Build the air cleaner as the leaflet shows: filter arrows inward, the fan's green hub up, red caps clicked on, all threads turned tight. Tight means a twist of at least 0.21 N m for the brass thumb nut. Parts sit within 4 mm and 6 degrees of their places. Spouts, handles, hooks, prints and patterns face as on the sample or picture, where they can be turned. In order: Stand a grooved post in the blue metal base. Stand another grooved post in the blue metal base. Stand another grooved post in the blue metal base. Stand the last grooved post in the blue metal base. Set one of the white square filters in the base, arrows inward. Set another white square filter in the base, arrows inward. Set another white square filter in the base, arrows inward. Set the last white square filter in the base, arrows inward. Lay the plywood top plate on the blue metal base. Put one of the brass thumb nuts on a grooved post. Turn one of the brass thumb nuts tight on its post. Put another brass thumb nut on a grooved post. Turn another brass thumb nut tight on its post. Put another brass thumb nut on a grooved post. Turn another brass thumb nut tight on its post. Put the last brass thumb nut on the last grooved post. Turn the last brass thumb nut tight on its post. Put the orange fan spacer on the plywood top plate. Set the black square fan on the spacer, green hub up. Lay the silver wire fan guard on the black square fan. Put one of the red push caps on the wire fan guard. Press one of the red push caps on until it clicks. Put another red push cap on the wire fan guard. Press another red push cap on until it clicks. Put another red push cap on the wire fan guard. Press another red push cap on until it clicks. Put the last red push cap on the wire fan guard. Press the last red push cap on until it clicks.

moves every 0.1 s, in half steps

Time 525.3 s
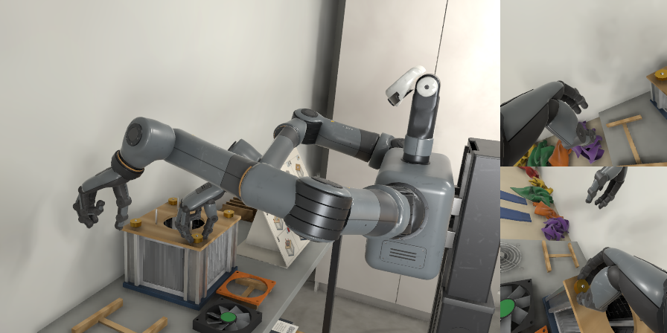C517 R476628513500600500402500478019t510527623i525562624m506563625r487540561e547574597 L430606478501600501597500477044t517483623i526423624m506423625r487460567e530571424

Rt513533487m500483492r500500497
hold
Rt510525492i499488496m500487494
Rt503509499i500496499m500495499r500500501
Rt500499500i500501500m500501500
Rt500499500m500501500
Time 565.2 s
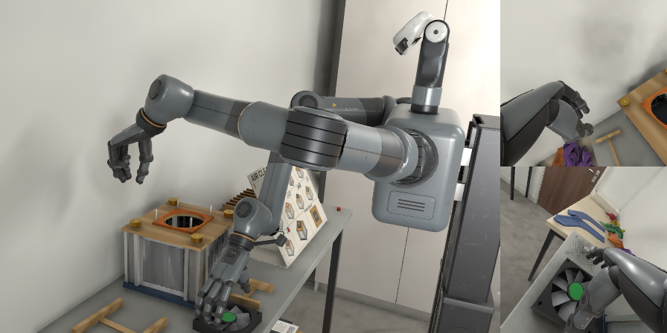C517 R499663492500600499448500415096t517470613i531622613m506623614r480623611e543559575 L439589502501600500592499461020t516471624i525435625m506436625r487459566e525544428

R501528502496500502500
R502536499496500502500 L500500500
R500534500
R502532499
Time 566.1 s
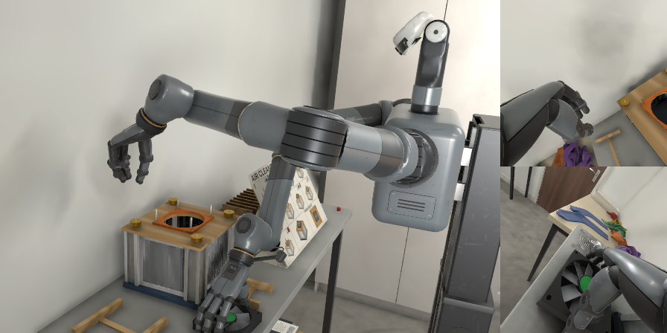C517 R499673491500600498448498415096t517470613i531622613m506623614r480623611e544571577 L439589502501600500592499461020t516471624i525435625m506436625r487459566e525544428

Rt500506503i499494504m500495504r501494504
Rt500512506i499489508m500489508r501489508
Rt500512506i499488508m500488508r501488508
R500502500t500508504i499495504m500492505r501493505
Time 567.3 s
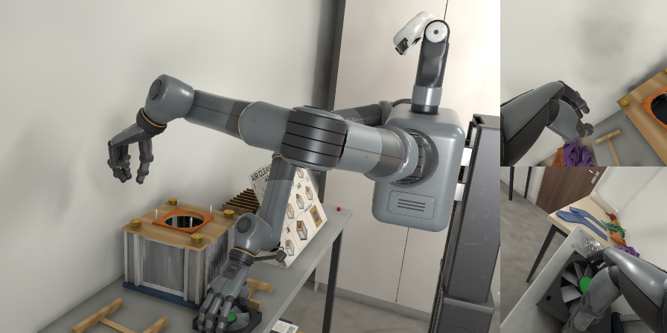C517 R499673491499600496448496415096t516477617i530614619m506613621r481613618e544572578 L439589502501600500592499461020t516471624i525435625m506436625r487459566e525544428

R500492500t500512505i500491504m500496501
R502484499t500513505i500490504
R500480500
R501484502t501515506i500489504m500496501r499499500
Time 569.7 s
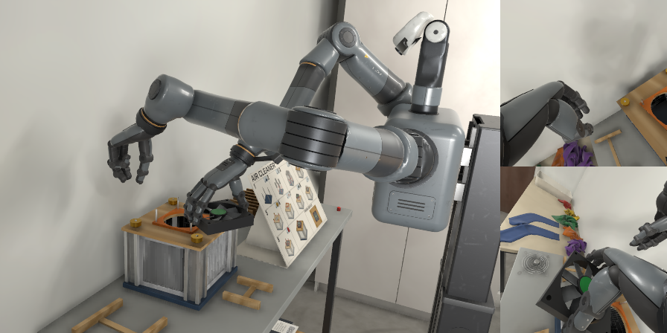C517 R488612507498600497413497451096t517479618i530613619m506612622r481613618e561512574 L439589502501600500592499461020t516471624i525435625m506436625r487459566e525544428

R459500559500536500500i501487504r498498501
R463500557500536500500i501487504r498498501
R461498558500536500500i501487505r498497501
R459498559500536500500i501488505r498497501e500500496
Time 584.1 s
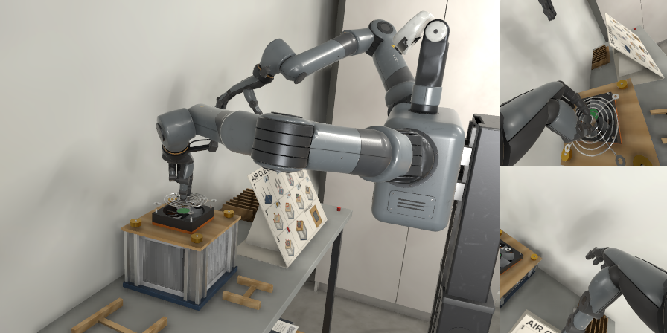C517 R498572597500600499409501542096t517472615i531621614m506622615r480622612e602508627 L464610537502600499506499400006t516470623i525440625m506455563r486458556e515549439

L487512566
L494524529
L500526504
L500514496
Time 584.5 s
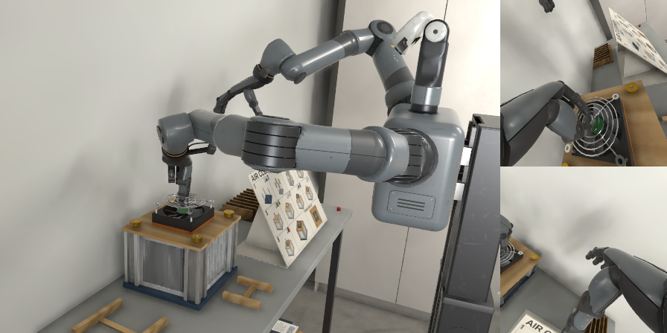C517 R498572598500600499409501542096t517472615i531621614m506622615r480622612e602508627 L463614543501600499507499400006t516470623i525440625m506455563r486458556e511551446

hold
Lt506480493
hold
hold
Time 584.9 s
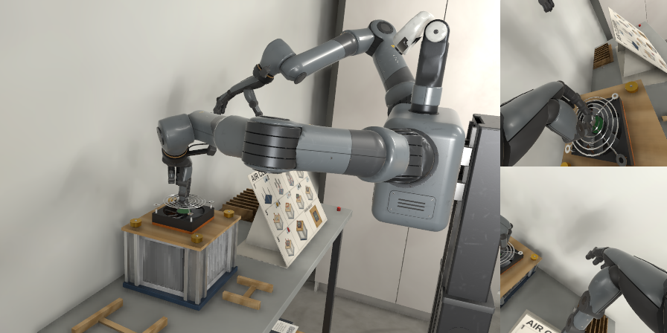C517 R498572597500600499409501542096t517472615i531621614m506622615r480622612e602508627 L463614543501600500507500400006t516470623i525440625m506455563r486458556e511552446

L500502500500496500500
L500506500502492499500
L500508500502492499500
L500510500499494498500
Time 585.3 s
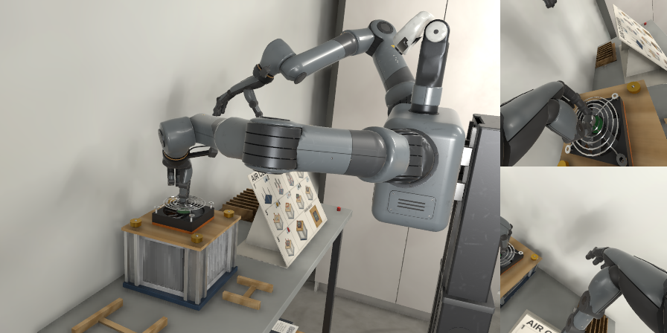C517 R498572597500600499409501542096t517472615i531621614m506622615r480622612e602508627 L463615543502600500511500401006t516470623i525440625m506455563r486458556e511552446

L500510500
L498510501
hold
Lt505483495i499518493
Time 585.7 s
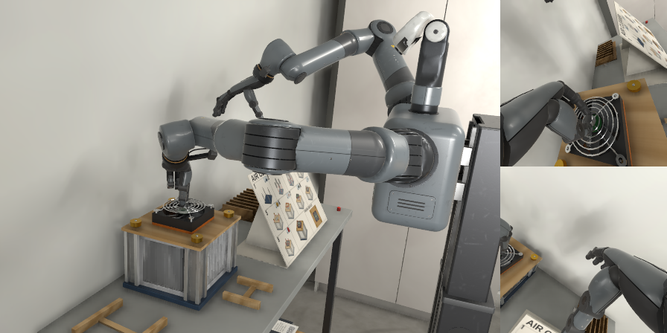C517 R498572597500600499409501542096t517472615i531621614m506622615r480622612e602508627 L463617543502600500512499401006t516470623i525440625m506455563r486458556e511552446

Lt504489498i499512496r500499500
Lt504491498i499510496
hold
L502502499
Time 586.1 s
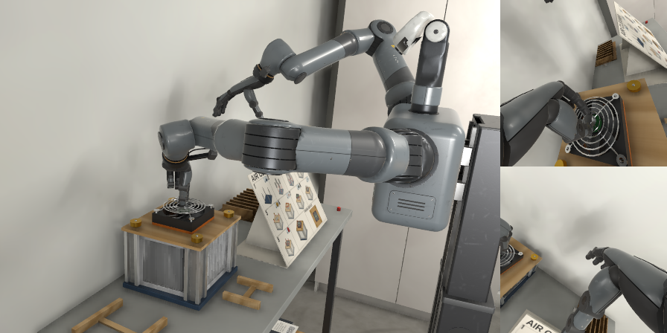C517 R498572597500600499409501542096t517472615i531621614m506622615r480622612e602508627 L463617543502600500512499401008t517471624i525439625m506455563r486457556e511552446

L502506499i499510497
L500508500
L500506500
hold
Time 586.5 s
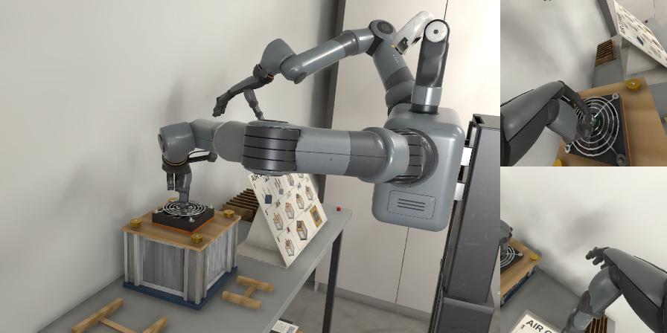C517 R498572597500600499409501542096t517472615i531621614m506622615r480622612e602508627 L463619543502600500512499401007t517471624i525439625m506455563r486457556e511553446

hold
Lt503491498
Lt501496499i499505499
Lt500501500i500499500
hold
Lt500502500i500498500
Lt500502500i500498500
Lt500503500i500497500
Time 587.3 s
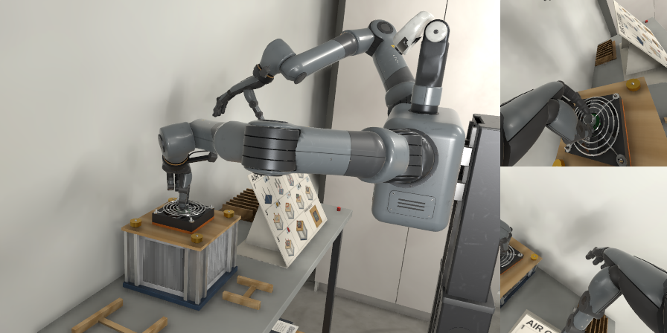C517 R498572597500600499409501542096t517472615i531621614m506622615r480622612e602508627 L463619543502600500512499401012t516474624i525436626m506455563r486457556e511553446

Lt501507500i501491500m500501505r500502504
Lt501505500i501493500m500500506r500503506
Lt500503500m500500506r500502507
Lm500500506r500501506
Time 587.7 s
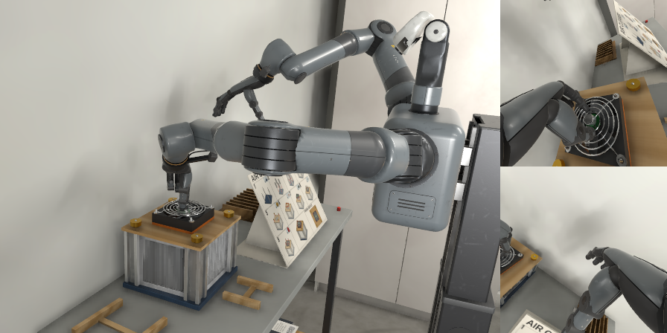C517 R498572597500600499409501542096t517472615i531621614m506622615r480622612e602508627 L463619543502600500512499401020t517479624i526429626m506455569r487459562e511553446

Lm500501505r500500505
Lm500501504
hold
Lm500500501
Lm500500501
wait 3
Rt500501500i500498502m500499501r500497501
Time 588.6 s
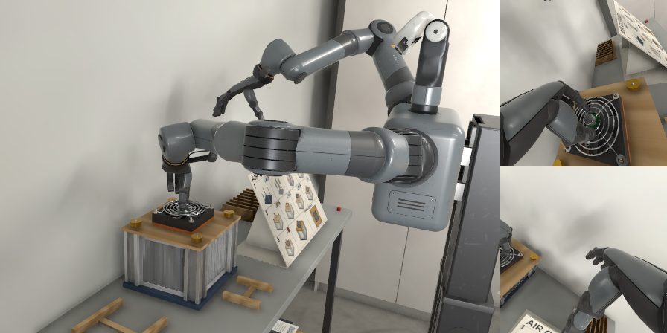C517 R498572597500600499409501542096t517472615i531621614m506622615r480622612e602508627 L463619543502600500512499401020t517479624i526429626m506456575r487459566e511553446

Rt500506503i499493506m500495504r502477505
Rt500512506i499488508m500490507r506435492
Rt500514506i499487507m500487508r506425466
Rt500510504m500489506r504446454
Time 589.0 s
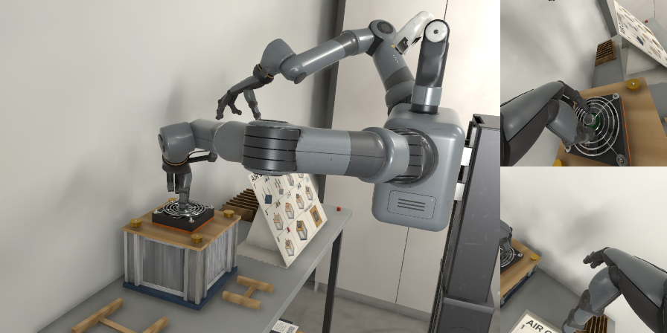C517 R498572597500600499409501542096t517484621i529609622m506611623r487550595e602508627 L463619543502600500512499401020t517479624i526429626m506456575r487459566e511553446

Rr501478465
Ri500499501
Rr500499494
Rr500500495
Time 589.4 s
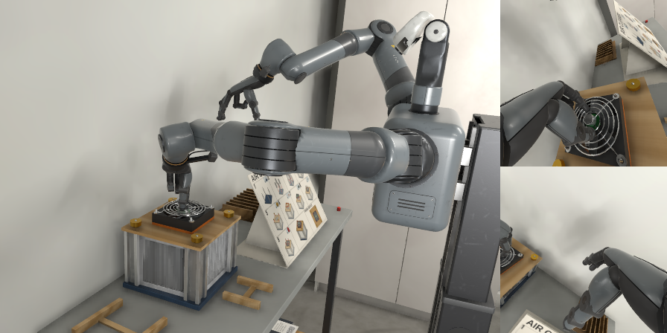C517 R498572597500600499409501542096t517487622i529607623m506607625r487540570e602508627 L463619543502600500512499401020t517479624i526429626m506456575r487459566e511553446

hold
hold
hold
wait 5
R510506515500496500500t500511502i500496501m500496500 L500484500
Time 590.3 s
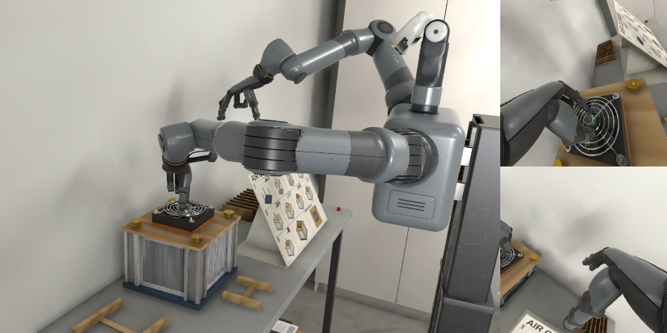C517 R498572598500600500409501542096t517487622i529606623m506607625r487540567e602508627 L463618543502600500512499401020t517479624i526429626m506456575r487459566e511553446

R523516534500494500500t500517502i499491501m500491500 L499466498
R536526554500492500500t500518502i499489501m500488500 L490448489e509476491
R547532566500490500500t500513500i499487500m500488500e559556550 L482442475
R553536574500488500500t500512500i499488500m500488500e567570552 L468448460
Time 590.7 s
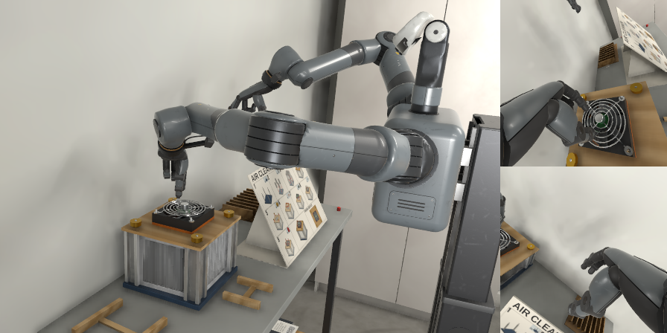C517 R506578610500600499407500535069t517507624i528592625m506594625r487540567e612516635 L460607539502600500512500401020t517479624i526429626m506456575r487459566e512549445

R553540579500488500500t500514500i499488500m500488500e572574545 L456464445
R550540578500488500500t500516500i499488500m500488500 L453486443501500502500
R552540577502486499500i499488500m500488500 L457506447
R553538579501486497500t500503500i499488500m500488500 L468512460498500501500
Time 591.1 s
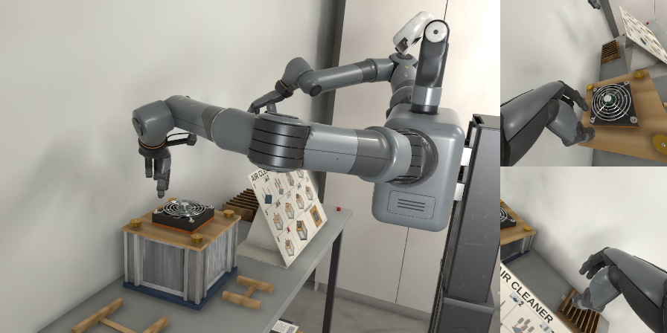C517 R518586627500600500403500526039t517522624i526577625m506579625r487540567e628531643 L450605527501600500512500401020t517479624i526429626m506456575r487459566e513549442

R556534580499488498500t500501500i499493500m500488500 L478510473
R557530583500488500500t500502500i500495500m500495500 L490506489
R558526585500486500500i500497500m500496500 L498502496
R556518586500486500500t500505499i500496499m500498499r500500499
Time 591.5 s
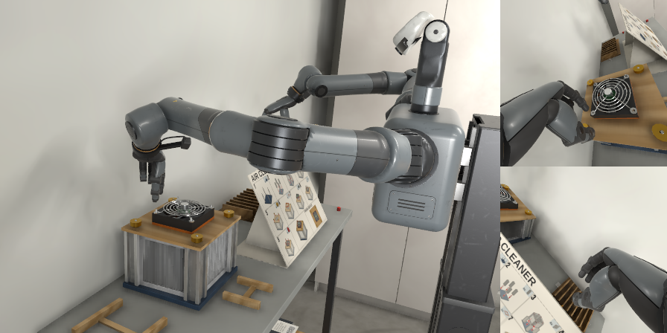C517 R530592645500600499401500516030t517524624i526570625m506570625r487540567e643543642 L448606525501600500512499401020t517479624i526429626m506456575r487459566e513550442

R556510586502486499500t500501500i500498500m500498500
R557504583502486499500t500505499i500498500m500497499
R557502583502486499500t500499500i500500501m500500501
R556500586502486499500
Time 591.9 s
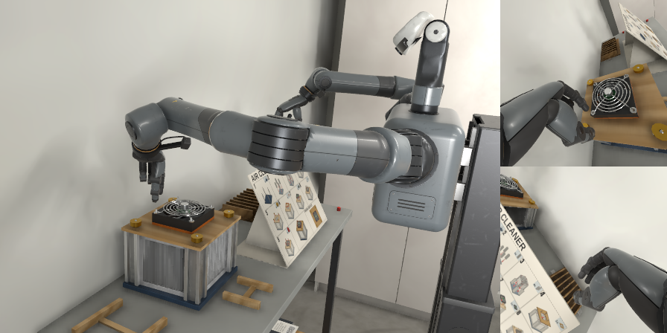C517 R542593664500600500400500506025t517527623i525568625m506568625r487540566e652549639 L448606525501600500512499401020t517479624i526429626m506456575r487459566e513550442

R557502588499486498500i500501500m500501500r500500501e513514494
R558512585499486498500e507512497
R554524581502486499500e502506499
R542548566502490499500e496494502
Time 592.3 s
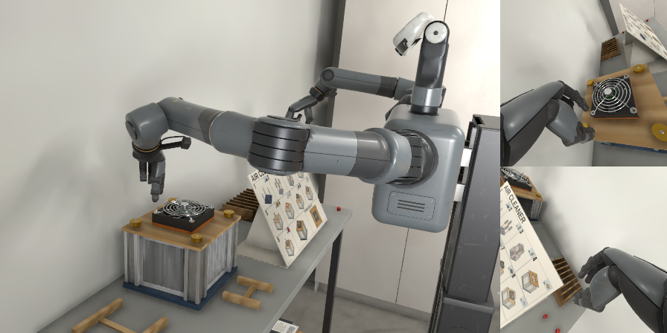C517 R554597682500600500400500496028t517525623i526569625m506569624r487540567e654552638 L448606525501600499512499401020t517479624i526429626m506456575r487459566e513551442

R532574549502492499500e489482505 L500500500
R517592527e485472505
R507600510e477470508
R501602502500500500500e468476513
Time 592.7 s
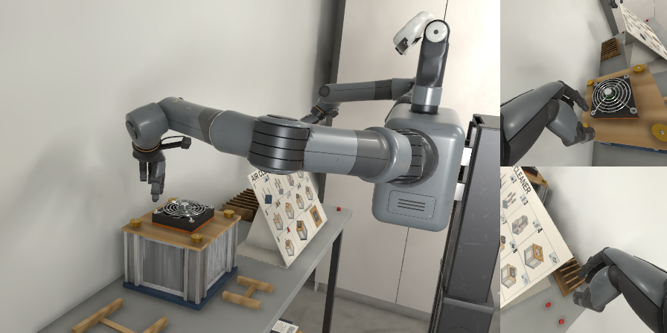C517 R558618687500600499400500493028t517525623i526569625m506569624r487540567e650546640 L448606525501600499512499401020t517479624i526429626m506456575r487459566e513550442

R500604500e458482518
R502604499e451486519
R503602501e444494522
R500604500e438504523
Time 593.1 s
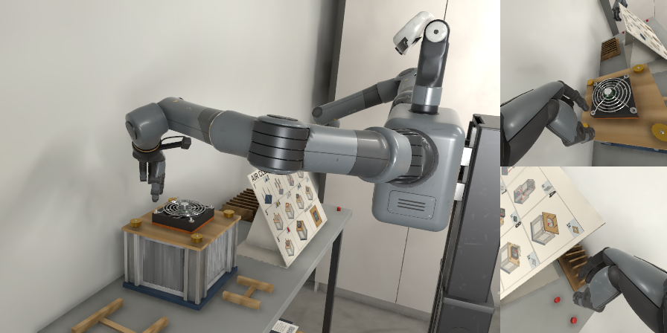C517 R558641687500600499400500493028t517525623i526569625m506569624r487540567e639543644 L448606525501600499512499401020t517479624i526429626m506456575r487459566e513550442

R500602500e436518524
R499596498e450534521
R499586498e462544518
R504568498e477538511
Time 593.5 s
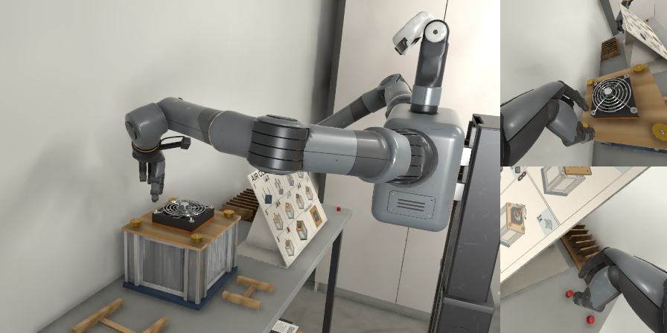C517 R558661687500600499400500493028t517525623i526569625m506569624r487540567e628550648 L448606525501600499512499401020t517479624i526429626m506456575r487459566e513550442

R503542501e486528507
R504520498e496512502
R501506497
hold
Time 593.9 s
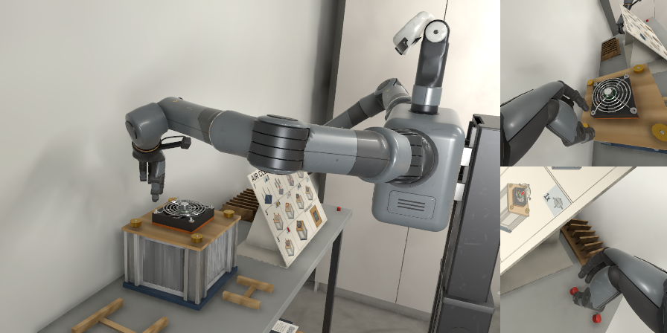C517 R558665687500600499400500493028t517525623i526569625m506569624r487540567e626554649 L448606525501600499512499401020t517479624i526429626m506456575r487459566e513550442

hold
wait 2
R502516499
R502532499
R500536500e494532505
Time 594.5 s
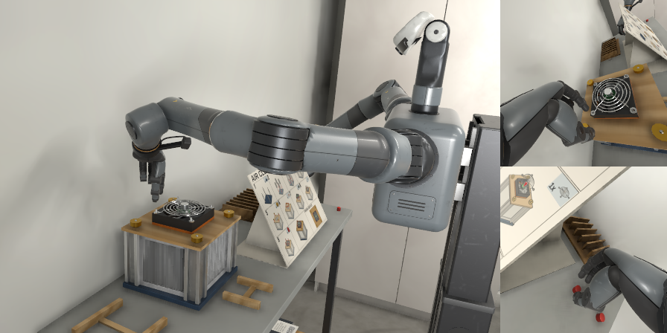C517 R558668687500600499400500493028t517525623i526569625m506569624r487540567e625556650 L448606525501600499512499401020t517479624i526429626m506456575r487459566e513550442

R498530501e501528502
R500518500e499518503
R500504500500500500500e500504500
hold
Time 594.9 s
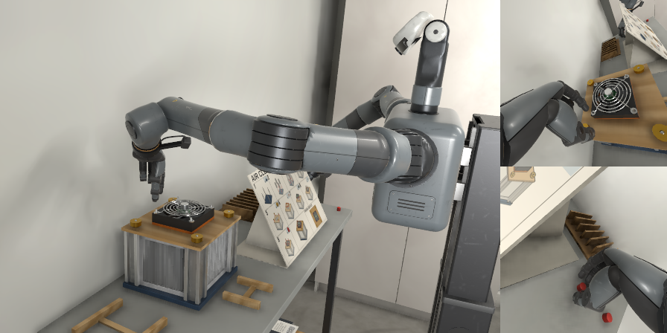C517 R558672687500600499400500493028t517525623i526569625m506569624r487540567e624560650 L448606525501600499512499401020t517479624i526429626m506456575r487459566e513550442

hold
Rt500502500i500497500m500498500
Rt500504500i500495500m500496500
hold
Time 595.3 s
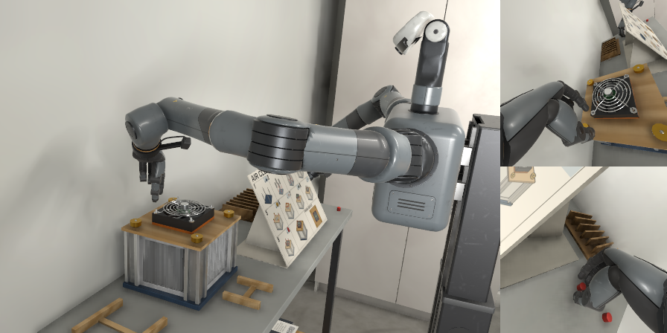C517 R558672687500600499400500493023t517527623i525566625m506566624r487540567e624560650 L448606525501600499512499401020t517479624i526429626m506456575r487459566e513550442

Rt500504500i500495500m500496500
Rt500503500i500495500m500496500
Rt500503500i500495500m500496500
Rt500503500i499495500m500496500
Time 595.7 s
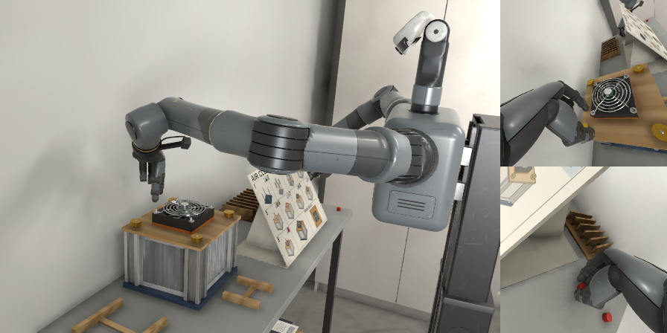C517 R558672687500600499400500493014t517531623i525560625m506562624r487540567e624560650 L448606525501600499512499401020t517479624i526429626m506456575r487459566e513550442

Rt499503500i499495500m500496500
Rt499503500i499494500m500496500
Rt500504500i499494499m500496500
Rt501500500i500498499m500500499
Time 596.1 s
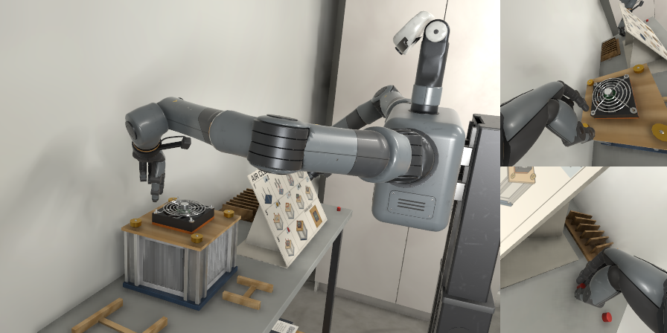C517 R558672687500600499400500493008t516532624i524555625m506558625r487540567e624560650 L448606525501600499512499401020t517479624i526429626m506456575r487459566e513550442

Rt501508498i500497499m500498499r500500498
Rt502515495i500494497m500495497r500500497
Rt502520493i499491497m500492497
Ri499490496m500492496r500500497
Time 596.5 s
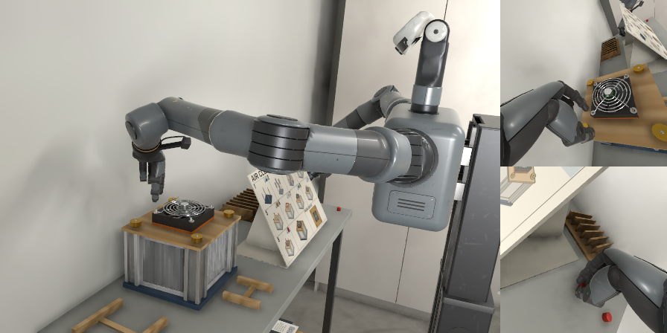C517 R558672687500600499400500493005t517535623i524555625m506558624r487540564e624560650 L448606525501600499512499401020t517479624i526429626m506456575r487459566e513550442

Ri499490496m500491496r500500497
Rr500500497
Rr500500497
Rm500491496r500500497
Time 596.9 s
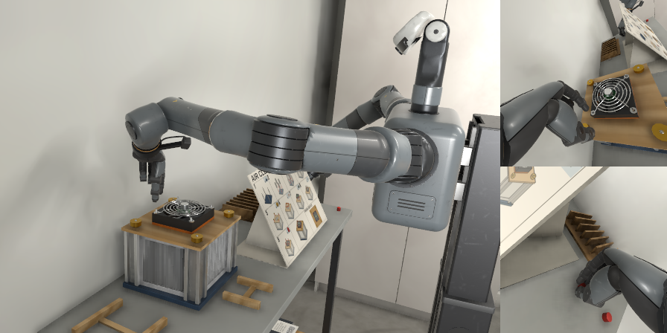C517 R558672687500600499400500493005t517535623i524555624m506558624r487540561e624560650 L448606525501600499512499401020t517479624i526429626m506456575r487459566e513550442

R500496500
R500480500r500501497
R502458499500498500500
R501432497500494500500e536468492
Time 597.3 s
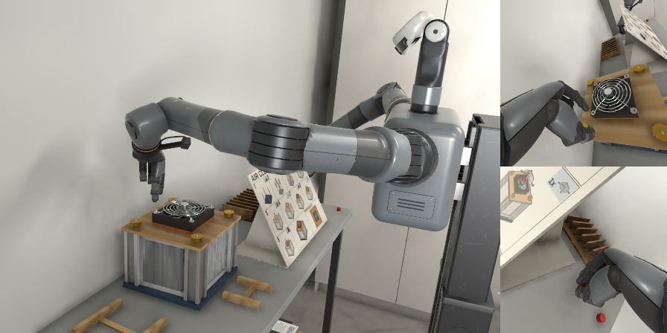C517 R558666687500600499400500492005t517535623i524555624m506558624r487541558e626557650 L448606525501600499512499401020t517479624i526429626m506456575r487459566e513550442

R499412498500492500500
R501402502500492500500t501517494r500501499
R498396501500490500500
R500396500500490500500
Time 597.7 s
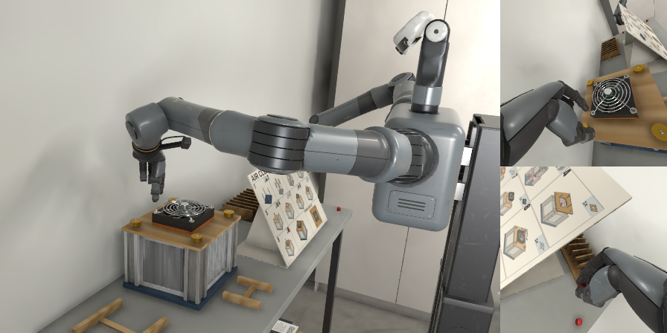C517 R558644687500600499401500485005t517535623i524555624m506558624r487542557e635548646 L448606525501600499512499401020t517479624i526429626m506456575r487459566e513550442

R500396500499490498500
R500394500499490498500
R499394498500490500500
R498396496498490501500
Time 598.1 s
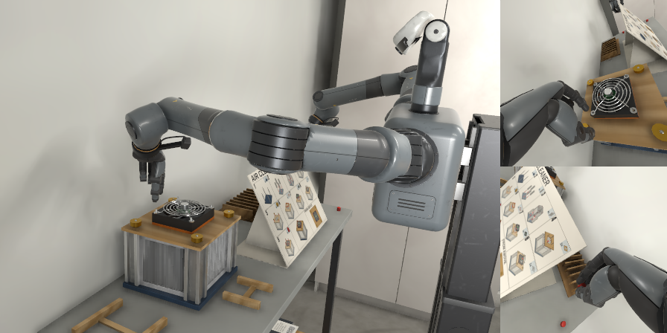C517 R558621687501600500403500478005t517535623i524555624m506558624r487542556e642541642 L448606525501600499512499401020t517479624i526429626m506456575r487459566e513550442

R495398489498488501500
R484408470500482500500
R472422449500476500500
R459450429499474498500
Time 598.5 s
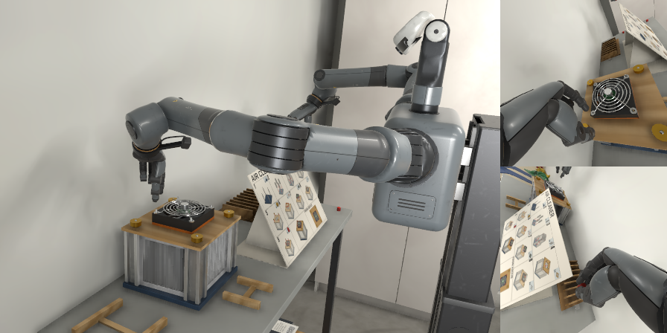C517 R554602679500600500407500464005t517535623i524555624m506558624r487542556e645537640 L448606525501600499512499401020t517479624i526429626m506456575r487459566e513550442

R451476415499474498500
R448492409498472501500
R448498409498472501500
R450500409500472500500
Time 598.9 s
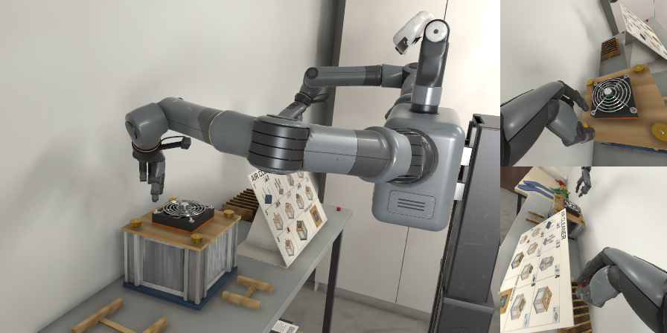C517 R543601659501600500417501445005t517535623i524555624m506558624r487542556e642538641 L448606525501600499512499401020t517479624i526429626m506456575r487459566e513550442

R449500407500472500500
R449500407498474501500
R449500407498474501500
R450500409500474500500
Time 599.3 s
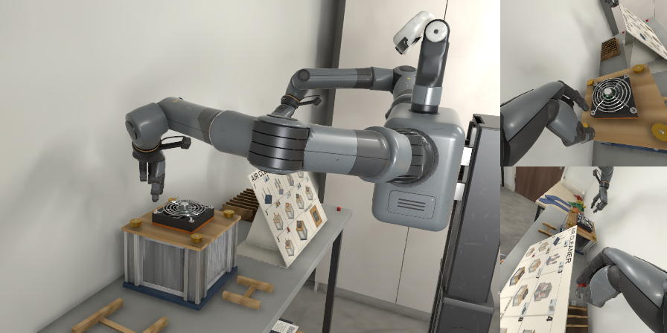C517 R532601639501600500429501429005t517535623i524555624m506558624r487542556e634542645 L448606525501600499512499401020t517479624i526429626m506456575r487459566e513550442

R448500409500472500500e443514516
R450500409498472501500e434514514
R450498409500470500500
R449500407500470500500
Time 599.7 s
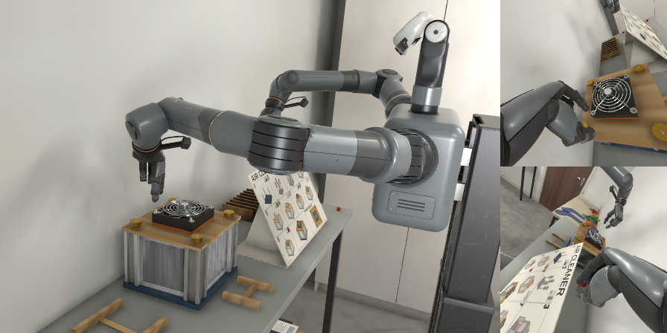C517 R522601621502600500444501417005t517535623i524555624m506558624r487542556e620545648 L448606525501600499512499401020t517479624i526429626m506456575r487459566e513550442

R447500408499468503500
R450502409498466501500
R450502409500466500500e406518489
R450504409500466500500e405518481
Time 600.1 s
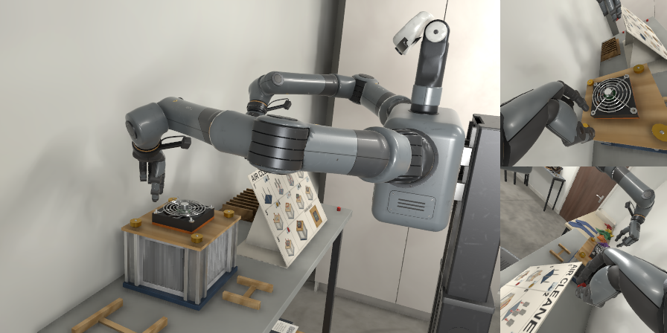C517 R509601599502600500470501405005t517535623i524555624m506558624r487542556e600550648 L448606525501600499512499401020t517479624i526429626m506456575r487459566e513550442

R450508409499466503500e403520473
R450514409499466503500e403520464
R451518410500464500500e403520453
R453524410500464500500e405522443
